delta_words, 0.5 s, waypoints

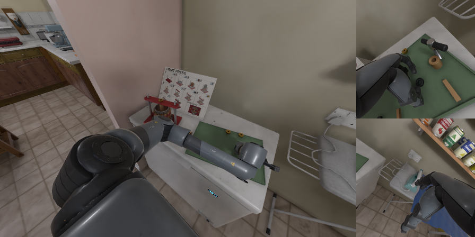R 586 228 -47, 0 100 0, 67 0 75, 96, tips 17 -13 122, 29 106 123, 6 107 125, -18 107 121. L 320 570 305, 0 100 0, -41 0 -91, 21, tips 17 -21 108, 26 -72 109, 6 -44 75, -13 -40 67. Base. Head 42 43. Camera 592, 0 69 73, 100 0 0

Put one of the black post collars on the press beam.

R right 0 L down 17 near 1 tipaway 0 open 1t500500500i500500500m500500500r500500500 B500500500 E500500
